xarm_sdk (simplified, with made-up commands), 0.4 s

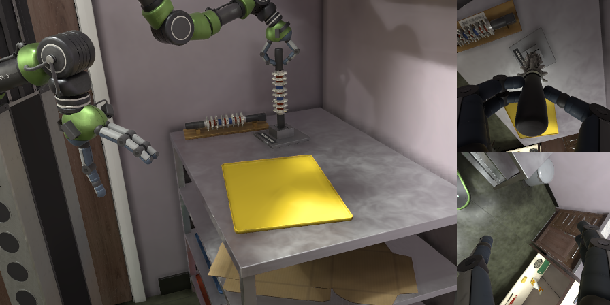R 304 -238 1079, 57 -6 -82, 82 -7 57, 126, tips 0 -75 146, 12 74 147, -12 74 147. L 489 650 1075, 0 0 -100, 100 1 0, 23, tips 0 20 128, 12 -20 130, -12 -19 130. Base. Camera 699 -939 1435, -24 89 -39, 97 22 -7
right.set_servo_cartesian([304.3, -238.1, 1079.5, 145.1, 0.2, 84.8])
right.set_gripper_position(850)
right.move_thumb(0.0, -74.9, 145.6)
right.move_index(11.5, 73.7, 146.7)
right.move_middle(-11.5, 73.7, 146.7)
left.set_servo_cartesian([488.8, 650.3, 1075.2, 179.9, 0.1, 90.8])
left.set_gripper_position(154)
left.move_thumb(0.0, 20.4, 128.3)
left.move_index(11.5, -20.3, 129.8)
left.move_middle(-11.5, -18.9, 129.7)
base.move(0.0, 0.0, 0.0)

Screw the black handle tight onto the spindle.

right.move_index(11.5, 73.6, 146.8)
right.move_middle(-11.5, 73.6, 146.8)
left.set_servo_cartesian([488.8, 650.6, 1074.9, 179.8, 0.1, 90.7])
left.set_gripper_position(303)
left.move_thumb(0.0, 32.3, 128.8)
left.move_index(11.5, -30.7, 129.8)
left.move_middle(-11.5, -31.7, 130.2)
base.move(-0.1, 0.0, 0.0)
